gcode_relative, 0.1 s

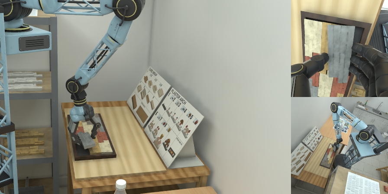R 308 -193 89, 13 -8 -99, -91 39 -15, 49, tips 0 -37 176, 30 35 178, 0 35 178, -30 35 178. Camera -620 -1417 870, 69 63 -34, 69 -72 8

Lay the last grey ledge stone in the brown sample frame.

G91 G1 X-1.8 Y0.9 Z-0.9 A0.7 B0.1 C-0.8 S34.1
